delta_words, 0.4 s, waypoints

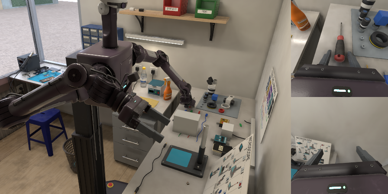R 60 376 533, 85 42 -30, -24 -20 -95, 110. L 377 882 1583, 32 64 70, 91 0 -41, 54. Base. Camera 904, 1 46 89, 100 -3 0

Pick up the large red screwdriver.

R right 0 tipaway 0 L right 1 down 1 tipaway 0 close 40 B500500500
